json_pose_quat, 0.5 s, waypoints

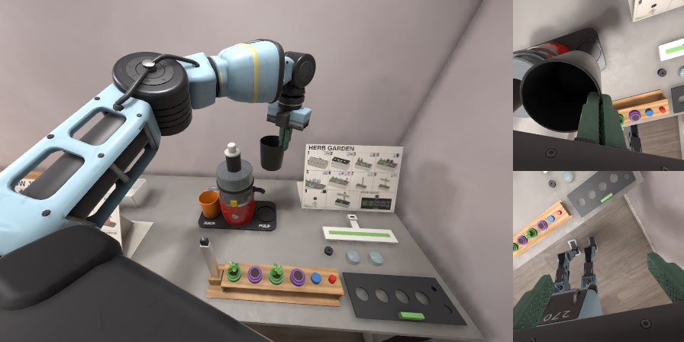R 347 -256 1346, 0 0 -100, 0 -100 0, 110. L 602 145 1154, 0 4 -100, -18 -98 -4, 3. Base. Head 23 38. Camera 131 34 1423, 72 31 -61, 40 -92 0
{"right": {"position": [0.347, -0.256, 1.346], "rotation": [0.000, -1.000, 0.000, 0.000], "gripper": 0.110}, "left": {"position": [0.602, 0.145, 1.154], "rotation": [0.018, -0.996, 0.089, 0.003], "gripper": 0.003}, "base": [0.000, 0.000, 0.000], "head": [0.409, 0.662]}

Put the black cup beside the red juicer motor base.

{"right": {"position": [0.347, -0.257, 1.345]}, "left": {"position": [0.650, 0.134, 1.044], "rotation": [0.019, -0.996, 0.090, 0.001], "gripper": 0.000}, "base": [0.001, 0.000, 0.000]}
